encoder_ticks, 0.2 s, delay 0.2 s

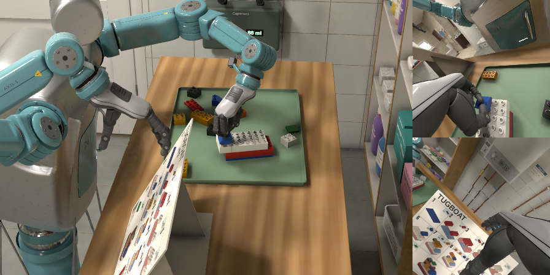R joints 52 124 5 114 123 -81 22, 370 -392 320, 0 0 -100, 100 0 0, 96, tips 15 -12 123, 21 106 124, 4 106 125. L joints 115 20 -98 74 135 -80 -74, 516 44 73, -3 4 -100, 56 83 2, 0, tips 17 -34 106, 19 -54 108, 7 -44 67. Torso joints 170. Base. Camera 620 -1457 1036, -9 84 -54, 100 10 -1
2636,3456,2104,3339,3446,1131,2302,96,15,-12,123,21,106,124,4,106,125,3357,2280,932,2892,3587,1143,1209,0,17,-34,106,19,-54,108,7,-44,67,170,0,0,2048

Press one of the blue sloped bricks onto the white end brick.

2635,3456,2104,3339,3446,1131,2302,96,15,-12,123,21,106,124,4,106,125,3352,2275,930,2890,3578,1140,1201,0,18,-38,105,20,-50,106,7,-44,67,170,0,0,2048
